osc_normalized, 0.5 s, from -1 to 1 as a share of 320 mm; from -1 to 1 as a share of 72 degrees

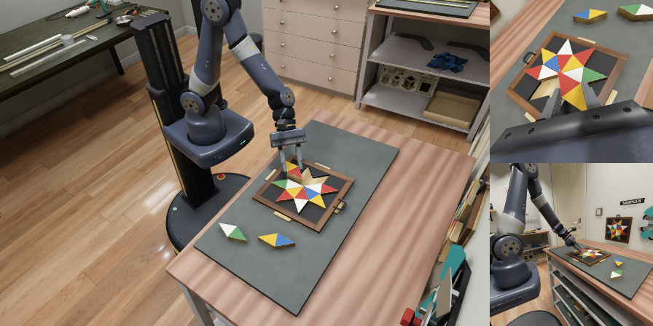R 481 44 72, 57 -39 -72, -57 -82 0, 40. Base. Camera 998 -530 845, -58 43 -69, 67 74 -10

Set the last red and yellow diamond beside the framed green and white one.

[0.008, -0.001, -0.036, -0.008, -0.006, 0.007, 0.42, 0.000, 0.000, 0.000]
